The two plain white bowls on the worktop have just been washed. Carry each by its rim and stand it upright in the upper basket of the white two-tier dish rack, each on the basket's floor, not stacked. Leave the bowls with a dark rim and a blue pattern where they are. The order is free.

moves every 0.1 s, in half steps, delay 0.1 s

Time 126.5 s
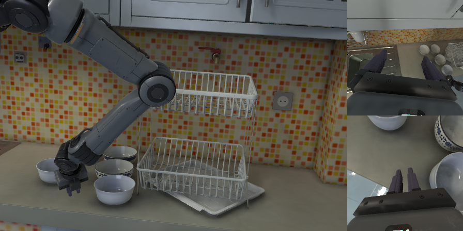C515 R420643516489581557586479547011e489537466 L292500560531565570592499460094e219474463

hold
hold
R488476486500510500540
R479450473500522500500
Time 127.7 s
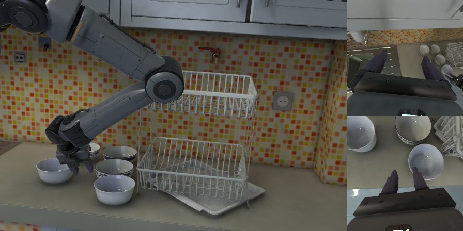C515 R432623514518581556598479500040e494533459 L292500560531565570592499460094e219474463

R513528515
hold
hold
hold
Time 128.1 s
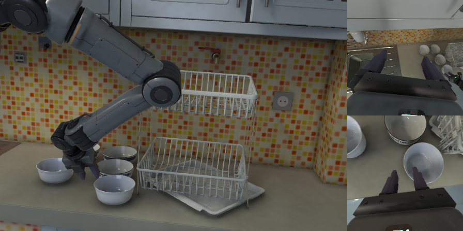C515 R435628517521581555598479494040e493536457 L292500560531565570592499460094e219474463

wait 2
R508528518500500497500
R514556538
R515560543
R513552536500500500460
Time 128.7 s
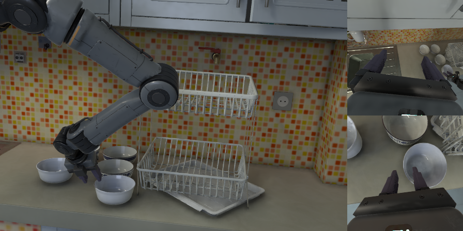C515 R436634521522581555597478494040e491539459 L292500560531565570592499460094e219474463

R509538522
R505522513
R503508506
hold
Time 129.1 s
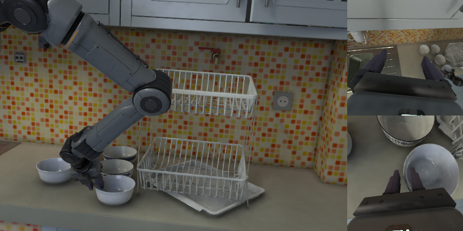C515 R438643526522581555597478494022e487543460 L292500560531565570592499460094e219474463

R501500501
hold
hold
hold
R494474489500502500500
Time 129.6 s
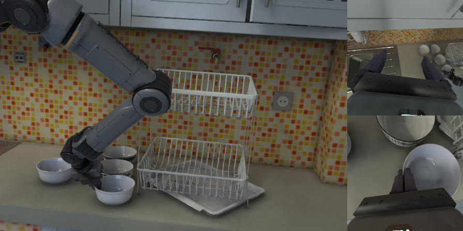C515 R438643527522581555597478494008e487543460 L292500560531565570592499460094e219474463

R488450472
R486440447500500500500
R491442424500498500500
R511450412
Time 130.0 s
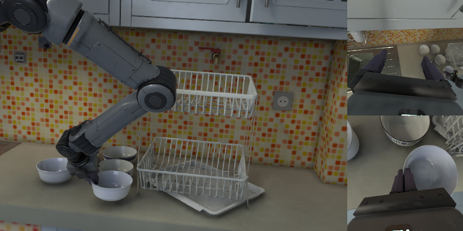C515 R436634520522581554597479493008e491539458 L292499560531565570592499460094e219474463

R535460412501498499500
R559472421501496499500
R578480430
R588484440
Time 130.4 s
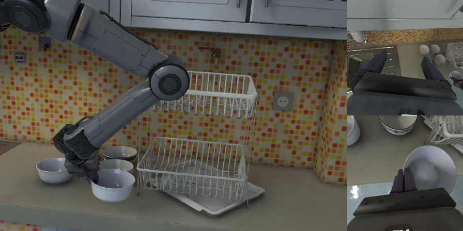C515 R443626501520581555598479496008e498529453 L292499560531565570592499460094e219474463

R593486447499498499500
R596484455499496499500
R600482459
R599476463501498499500
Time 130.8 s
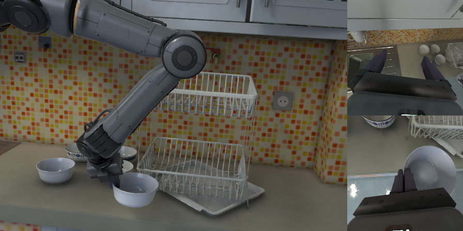C515 R463622489519581555598479497008e506513437 L292500560531565570592499460094e219474463

R598470468501498499500
R598462470500498497500
R595454476499498499500
R590444479499498499500
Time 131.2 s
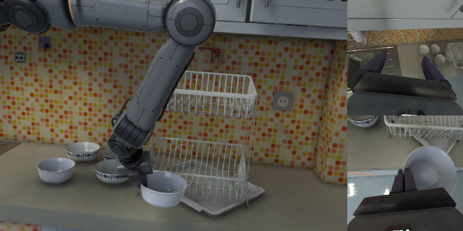C515 R484616482519581556598478499008e507495422 L292500560531565570592499460094e219474463

R584434485e474422427
R575424490501498499500e467426429
R568416494501496499500
R561410499
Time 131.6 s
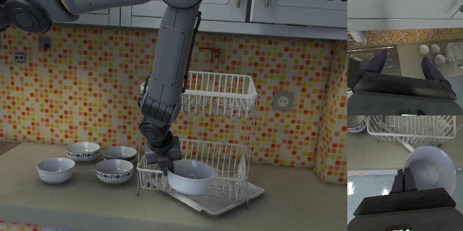C515 R503602478518581556598478500008e502477407 L292500560531565570592499460094e219474463

R554404503500498500500
R546402509500498500500
R543400512500496497500
R537400515e459450473
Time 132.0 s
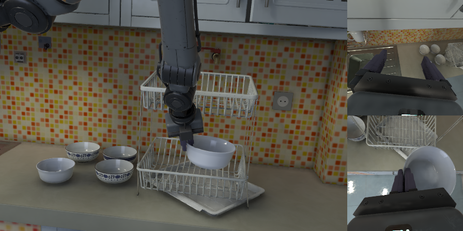C515 R515581479516581556598479503008e493462398 L292500560531565570592499460094e219474463

R533398520501498499500
R529400524501498499500
R528400529500496500500
R525400534
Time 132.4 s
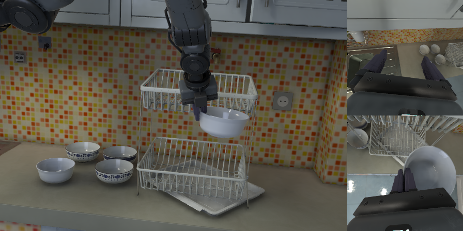C515 R522559483516581557597478505008e485451394 L292500560531565570592499460094e219474463

R523402540501498499500
R522406550
R518414557
R515430563
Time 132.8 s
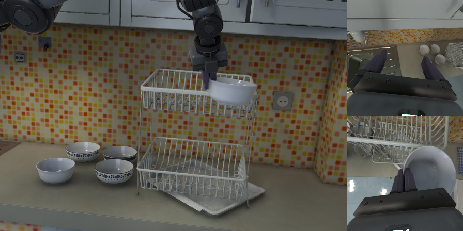C515 R527538491514581557597478506008e480444396 L292500560531565570592499460094e219474463

R511450559
R506474538
hold
hold
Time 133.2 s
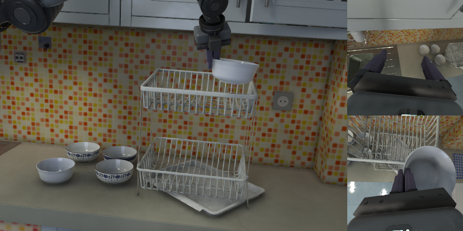C515 R529526503514581557597478506008e482442402 L292500560531565570592499460094e219474463

hold
R500500535500500497500
R500502574500500494500
R500506595501498493500
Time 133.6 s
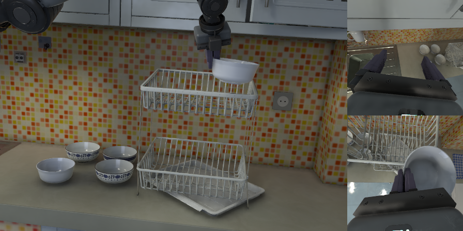C515 R529526506515581557597478506008e484442404 L292500560531565569592499460094e219474463

R501512602502498491500
R501526602502500491500
R501538599503500494500
R503550595501500496500
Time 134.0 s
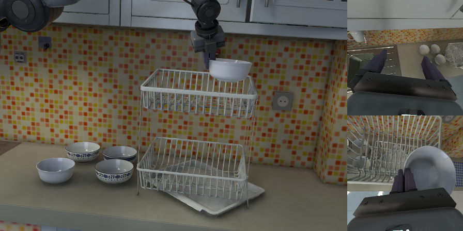C515 R529530528518580558596473507008e494448420 L292500560531565570592499460094e219474463

R504558588501500496500
R505562578
R506562565
R505556542
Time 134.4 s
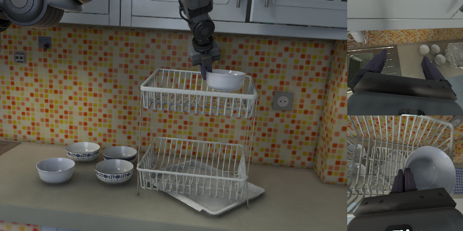C515 R530542547520579558596471507008e501459438 L292500560531565570592499460094e219474463

R502546521
R502532507
R500518503
R500508500
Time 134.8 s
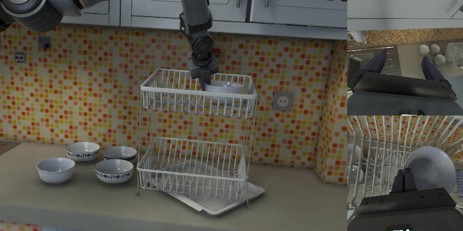C515 R531553553520579558595471507008e503465446 L292500560531565570592499460094e219474463

hold
R500500500
hold
R500500500500500500518
hold
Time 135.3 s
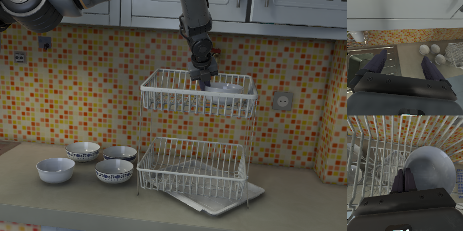C515 R531554553520579558595471507008e503466446 L292500560531565570592499460094e219474463

hold
hold
hold
hold
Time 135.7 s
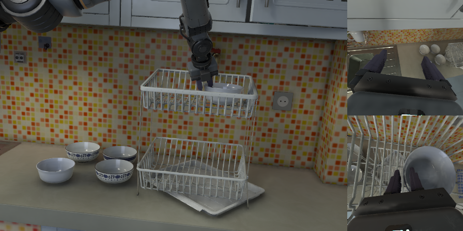C515 R531554553520579558595471507026e503466446 L292500560531565570592499460094e219474463

R500496497
R494472483
R486446465500500503500
R481430447e483448438
R476430432e472434430
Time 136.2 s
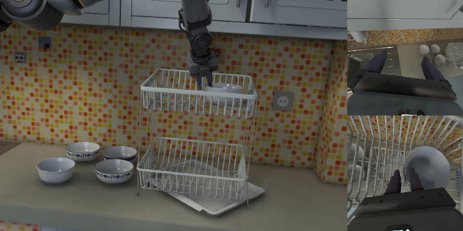C515 R529548549520579559596471507026e503463440 L292500560531565570592499460094e219474463

R470442415499502504500e467440418
R463462404499502510500e464450412
R459482400499502510500
R455502399499500510500
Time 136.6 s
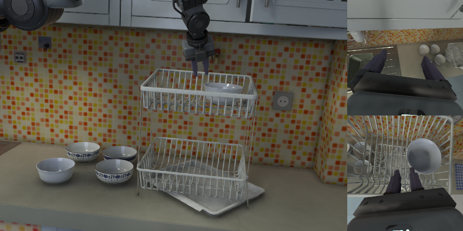C515 R523535532517579559597475506026e496450423 L292500560531565570592499460094e219474463

R451524403499500510500
R450544413499502510514
R448564430500502508500
R447580448500500508500
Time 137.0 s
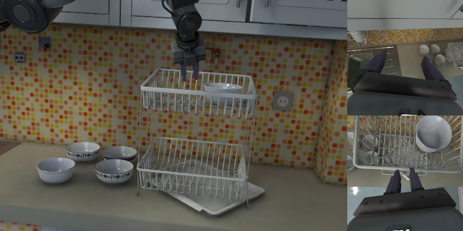C515 R512540511512580558598482505026e488446407 L292500560531565570592499460094e219474463

R448590465499500510500
R448594477499502510500
R446596488500502508500
R443596497500500508500
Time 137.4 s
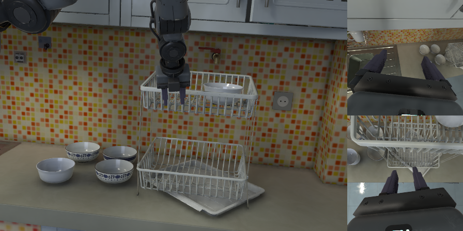C515 R501559502507581558599488504040e491451406 L292500560531565570592499460094e219474463

R438594503499500510500
R434588507500502508500
R425580510500502508500
R417572513500502508500
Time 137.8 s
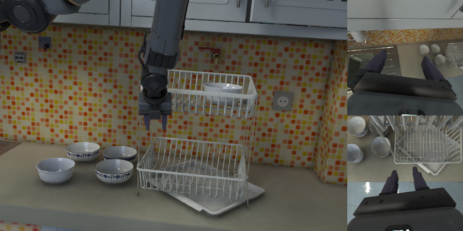C515 R487579503502581559600495503040e501466414 L292500560531565570592499460094e219474463

R412564519500502508500
R408556524500502508500
R405548532500500508500
R404542539500500508500
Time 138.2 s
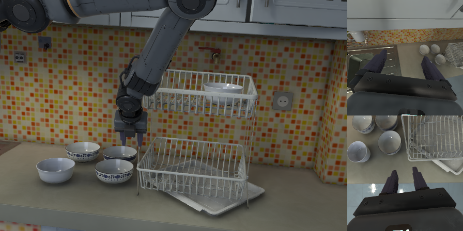C515 R468594507498581559600502501040e507485424 L292500560531565570592499460094e219474463

R407538545499502510500
R407536548499502510500
R409532555500502508500
R410530559500500508500
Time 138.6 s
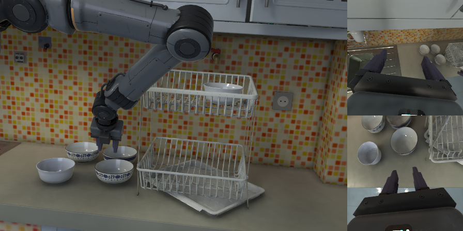C515 R447603516492581559600509501040e507507435 L292500560531565570592499460094e219474463

R413532562500500508500
R416534564500502508500e459582568
R419538567500502508500
R424542568500502508500
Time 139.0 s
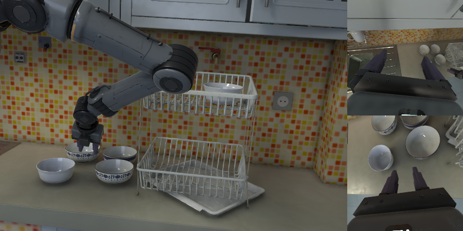C515 R428610530488580559599515500040e500527449 L292500560531565570592499460094e219474463

R432550565499500507500
R443556562499500507500
R461556548
R479552532
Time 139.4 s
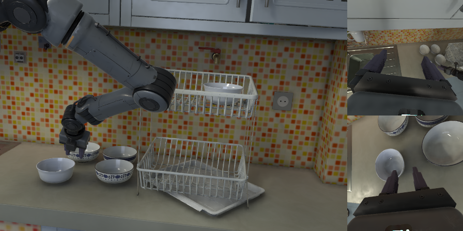C515 R412621545483579559598521499040e487542462 L292500560531565570592499460094e219474463

R492532514
hold
R503500500
hold
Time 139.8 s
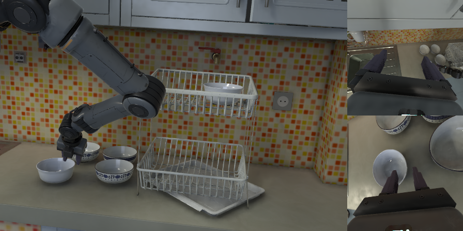C515 R409628549483579559598521499040e482546465 L292500560531565570592499460094e219474463

R499504504501500501500
R494528521
R489552539
R486558544
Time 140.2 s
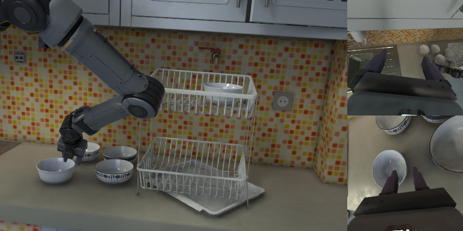C515 R409631551483579559598522499040e480547466 L292500560531565570592499460094e219474463

R489552539500502500460
R494536524
R496520516
R499508507
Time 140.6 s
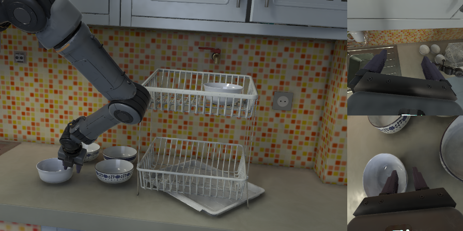C515 R406642560483579559597522498040e471553472 L292500560531565570592499460094e219474463

hold
hold
hold
hold
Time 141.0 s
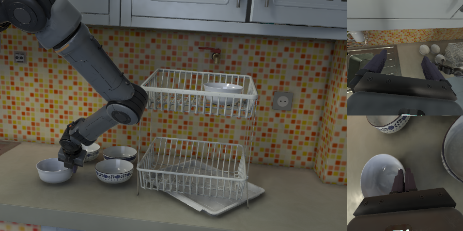C515 R406643560483579559598522498008e470553472 L292500560531565570592499460094e219474463

hold
R503470500
R507436501
R516408504500508500500
R524398503500516500500
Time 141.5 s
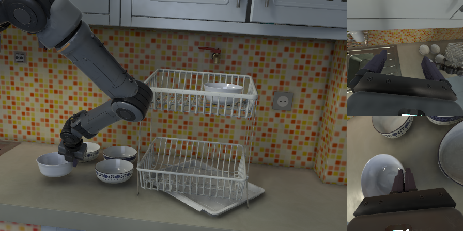C515 R408634560484579559598521497008e473551472 L292500560531565570592499460094e219474463

R531394502500520500500
R538394503500522500500
R544394505501522501500
R547396505500522503500
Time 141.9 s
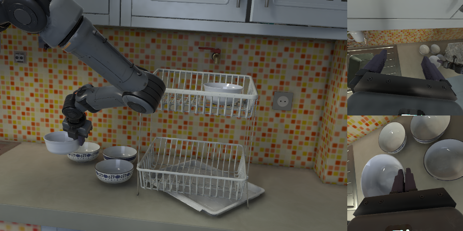C515 R415611561494579561596521483008e481544470 L292500560531565570592499460094e219474463

R550400502499522501500
R551400504500524500500
R552400502500524500500
R554404503500522500500e501470534
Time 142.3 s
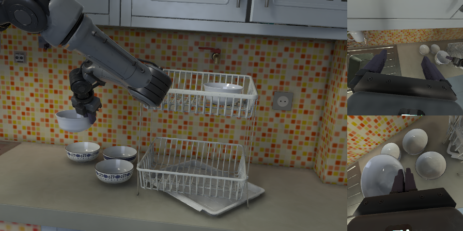C515 R426589561503579562592522467008e485540470 L292500560531565570592499460094e219474463

R550416502500520500500e507456539
R545428501500518500500e516440536
R538434500499516501500e530406536
R541434500499516501500e535382530
